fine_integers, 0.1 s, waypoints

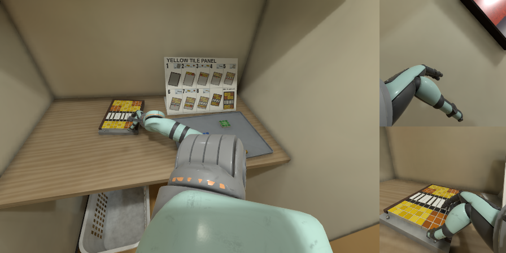R 406 -598 878, 67 9 -74, 29 -95 14, 40, tips 13 3 105, 13 75 105, 5 37 62. L 348 285 990, 79 -59 17, -55 -80 -25, 81, tips 13 10 103, 18 -89 104, 3 -89 105. Base. Head -78 41. Camera 60 -84 1401, 9 -74 -67, -97 -21 10
40597,-59768,87789,28645,5006,11264,4036,1294,283,10452,1264,7474,10542,511,3684,6222,34779,28535,98982,16649,-8112,21585,8060,1269,1026,10333,1784,-8897,10428,341,-8946,10526,0,0,0,-13603,7154

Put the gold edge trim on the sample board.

40215,-59554,88714,28575,5034,11240,3226,1294,948,10453,1263,6709,10542,513,3686,6235,34751,28523,98997,16607,-8098,21607,8060,1268,1024,10334,1784,-8896,10429,341,-8945,10527,-3,-1,-4,-13589,7157
